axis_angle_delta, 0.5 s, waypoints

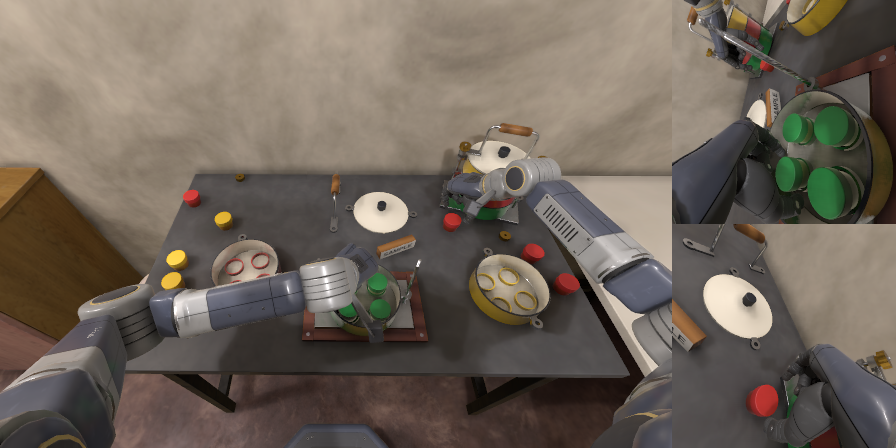R 633 -305 846, 9 -14 -99, 84 54 0, 35, tips 15 12 125, 14 80 125, 6 44 74, -10 40 66, -21 39 59. L 441 -31 827, 25 23 -94, -67 74 1, 35, tips 15 -12 124, 14 -80 125, 6 -44 68, -10 -41 61, -22 -41 54. Base. Head 0 50. Camera 111 -1 1416, 64 0 -77, 0 -100 0

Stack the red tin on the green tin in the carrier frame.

right gripper: 3.5; thumb: 0.0 0.0 0.0; middle: 0.0 0.0 0.0; ring: 0.0 0.0 0.0; little: 0.0 0.0 -0.1
left position: 1.2 0.9 9.4; rotation: -0.56 0.26 -0.79 1.9; gripper: 3.5; thumb: 0.0 0.0 0.0; index: 0.1 0.0 0.0; middle: 0.0 0.1 0.5; ring: 0.0 0.0 0.4; little: 0.0 0.1 0.4
base: 0.0 0.0 0.0
head: -0.1 0.0
